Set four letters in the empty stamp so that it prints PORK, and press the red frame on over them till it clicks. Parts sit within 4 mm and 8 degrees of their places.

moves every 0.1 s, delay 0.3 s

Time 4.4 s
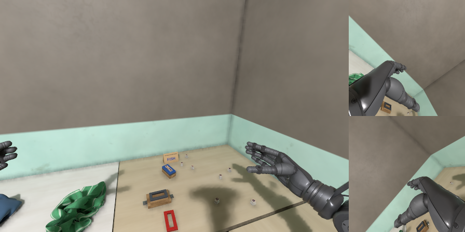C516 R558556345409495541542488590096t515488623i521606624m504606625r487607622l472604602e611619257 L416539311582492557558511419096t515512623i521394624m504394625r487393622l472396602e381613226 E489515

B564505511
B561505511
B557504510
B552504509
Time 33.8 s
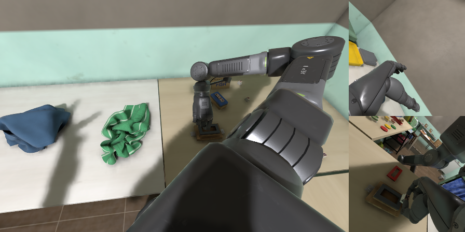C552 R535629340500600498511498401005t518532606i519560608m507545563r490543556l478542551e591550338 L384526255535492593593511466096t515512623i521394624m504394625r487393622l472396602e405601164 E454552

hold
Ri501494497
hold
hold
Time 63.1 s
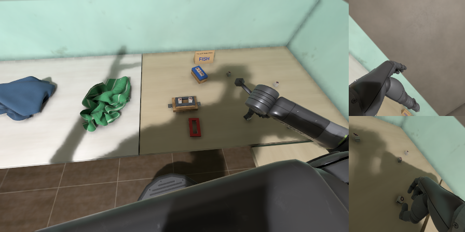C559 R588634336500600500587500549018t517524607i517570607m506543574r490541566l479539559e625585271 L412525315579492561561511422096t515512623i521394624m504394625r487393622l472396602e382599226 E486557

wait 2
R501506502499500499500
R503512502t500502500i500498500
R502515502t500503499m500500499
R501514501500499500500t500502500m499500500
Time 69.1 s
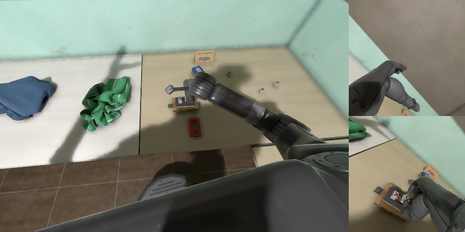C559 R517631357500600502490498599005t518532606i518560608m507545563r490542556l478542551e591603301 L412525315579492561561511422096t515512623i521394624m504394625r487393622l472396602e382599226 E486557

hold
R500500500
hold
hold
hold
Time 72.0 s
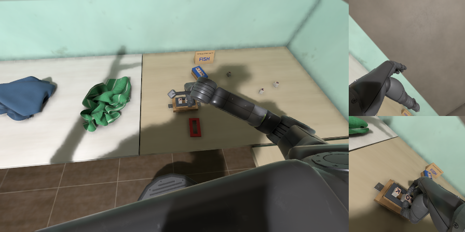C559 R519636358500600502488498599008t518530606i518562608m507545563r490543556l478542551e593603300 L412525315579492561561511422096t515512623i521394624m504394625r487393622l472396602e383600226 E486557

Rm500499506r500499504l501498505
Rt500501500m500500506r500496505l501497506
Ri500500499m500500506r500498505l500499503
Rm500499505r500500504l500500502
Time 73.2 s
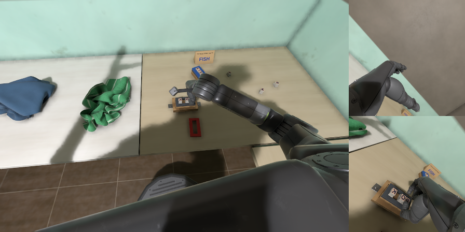C559 R522630359500600502488498599012t517528606i517566607m507543574r490540566l478540559e596600301 L412525315579492561561511422096t515512623i521394624m504394625r487393622l472396602e383600226 E486557

R556495515e540470482
R556498515500501500500e537468481
R556499515
R555499515500501500500
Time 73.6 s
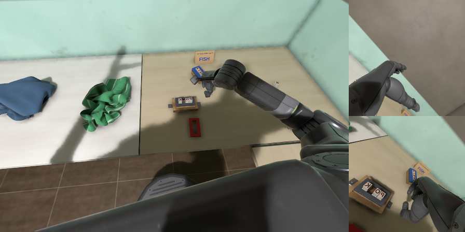C559 R543624364500600502488498599012t517528606i517566607m507543574r490540566l479539560e611589295 L412525315579492561561511422096t515512623i521394624m504394625r487393622l472396602e382600226 E486557

R555500515499501500500t500499500
R556500515
R556500515500501500500
R555499515
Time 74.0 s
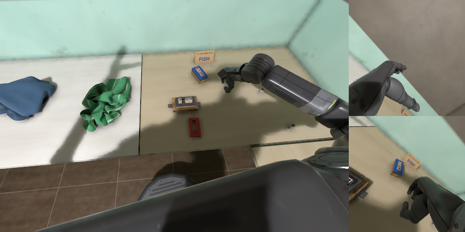C559 R566623370500600501489499599012t517528606i517566607m507543574r490540566l479539560e623576288 L412525315579492561561511422096t515512623i521394624m504394625r487393622l472396602e382599226 E486557

R556499515500501500500t500499500i500501500
R555499515500501500500
R556500515t500498500i500502500
R555500515500501499500
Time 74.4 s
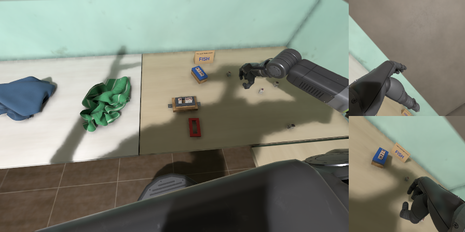C559 R588623376500600501490499599013t517527606i517567607m507543574r490540566l479539560e628566283 L412525315579492561561511422096t515512623i521394624m504394625r487393622l472396602e382599226 E486557

R555499515t500498500i500502500
R554499515500501500500
R552503514500501500500t500498500i500502500
R549507513500501499500
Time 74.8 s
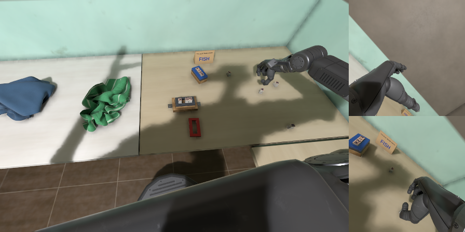C559 R612624382500600501491499600016t517525606i517569607m507543574r490540566l479539560e629563282 L412525315579492561561511422096t515512623i521394624m504394625r487393622l472396602e382599226 E486557

R541512511
R534516510
R526518507
R518516505
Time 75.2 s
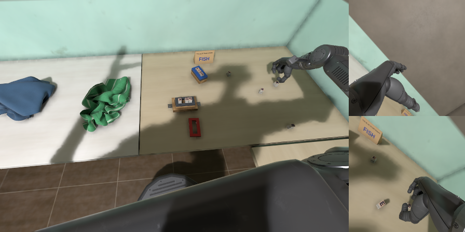C559 R631626387500600501492499600018t517523606i517571607m507543574r490540566l479539560e625570287 L412525315579492561561511422096t515512623i521394624m504394625r487393622l472396602e382599226 E486557

R512511503
R506506502
R502502500
R500500500
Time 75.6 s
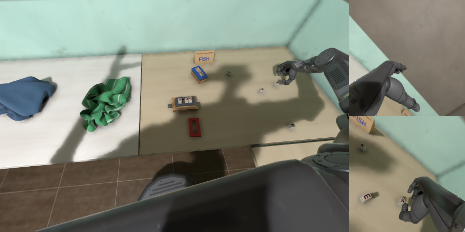C559 R640633390500600501492499600019t517523606i517571607m507543574r490540566l479539560e620575293 L412525315579492561561511422096t515512623i521394624m504394625r487393622l472396602e382599226 E486557

hold
hold
R499499500499501500500
hold
R499499500500500500500
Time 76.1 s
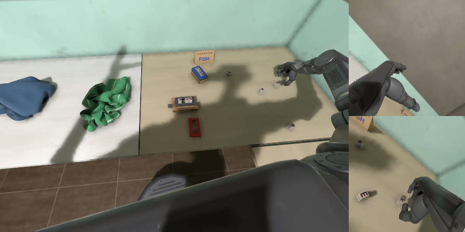C559 R641634390500600501492499600019t517523606i517571607m507543574r490540566l479539560e619575294 L412525315579492561561511422096t515512623i521394624m504394625r487393622l472396602e382599226 E486557

hold
hold
hold
hold
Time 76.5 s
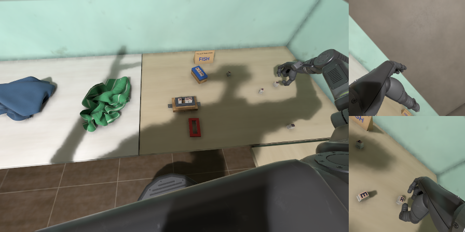C559 R641634390500600500493500600019t517523606i517571607m507543574r490540566l479539560e619575294 L412525315579492561561511422096t515512623i521394624m504394625r487393622l472396602e382599226 E486557

hold
R499498499
hold
R499498500
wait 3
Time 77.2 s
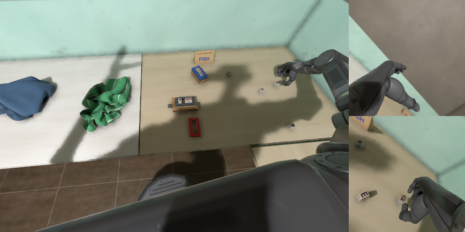C559 R641634390500600500493500600019t517523606i517571607m507543574r490540566l479539560e619575294 L412525315579492561561511422096t515512623i521394624m504394625r487393622l472396602e382599226 E486557

R499505501i500499500
R498511503t500502500i500498500
R498514503l500500499
R499513501i500498500l500501500
R499513500l500501500
R499511500t500503499i500497499m500500498r500501498l500500499
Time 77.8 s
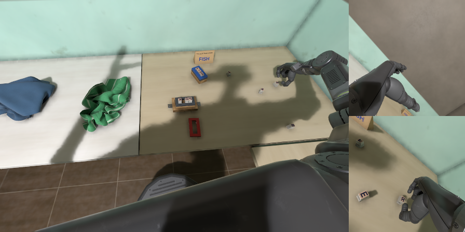C559 R641637391500600500493500600017t517524606i517569607m507543574r490540566l479539560e617577296 L412525315579492561561511422096t515512623i521394624m504394625r487393622l472396602e382599226 E486557

R499506500500501500500t500499500i499500500m499500500r500501500l500499500
Rt500502500i500498500m499500500
Rt500501501i500500501m500500501
Rt500501500i500498500
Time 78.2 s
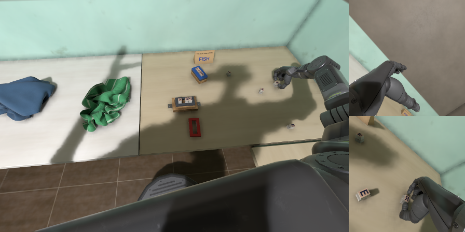C559 R641642391500600500493500600014t517527606i517567607m507543573r490540565l479539559e615579297 L412525315579492561561511422096t515512623i521394624m504394625r487393622l472396602e382599226 E486557

Rt500501500i500498500
Rt500504500i500495500
hold
Rt500504500i500495500
Ri500495500
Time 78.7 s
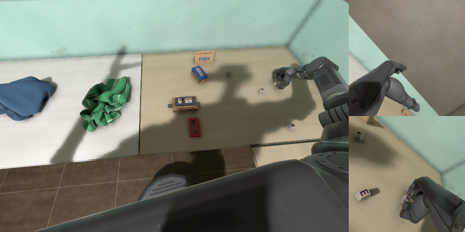C559 R641643391500600500494500600011t517528606i517565608m506543574r490541566l479539559e615579297 L412525315579492561561511422096t515512623i521394624m504394625r487393622l472396602e382599226 E486557

Rt500502500i500495500
Rt500499499i500498499
Rt501502498i501497497m500500497r500500498l500501498
Rt501503498r500500497l501500497
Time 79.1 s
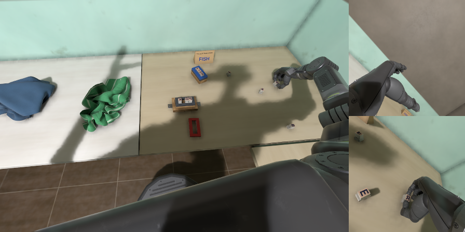C559 R641642391500600500494500600005t517531607i518560608m506543574r490541566l479539559e615579297 L412525315579492561561511422096t515512623i521394624m504394625r487393622l472396602e382599226 E486557

R499497500t501505498i501495498m500500497l501501497
R499490500t500504499m500500497r500500497l501501497
R500481500m500500497r500500497
R500478500m500500497l500500498
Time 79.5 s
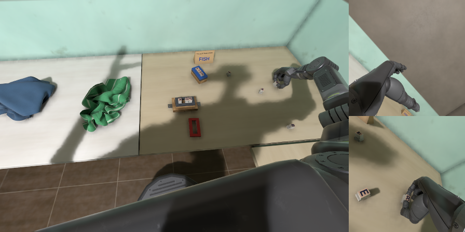C559 R641642391500600500494500600005t518532606i518560607m506543571r490541563l479539557e615579297 L412525315579492561561511422096t515512623i521394624m504394625r487393622l472396602e382599226 E486557

R500479500m500500497r500500497l500500498
R499487499
R499494499m500500497r499501497l500501498
hold
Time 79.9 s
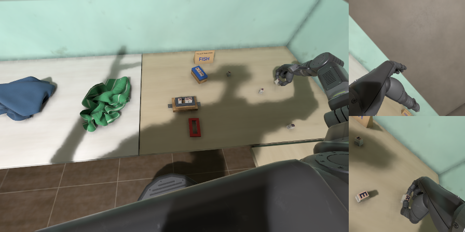C559 R641636391500600500494500600005t518532606i518560608m506543567r491541560l479540554e618576295 L412525315579492561561511422096t515512623i521394624m504394625r487393622l472396602e382599226 E486557

hold
Rm500501499r500501499l500501499
R495493499
R487482497
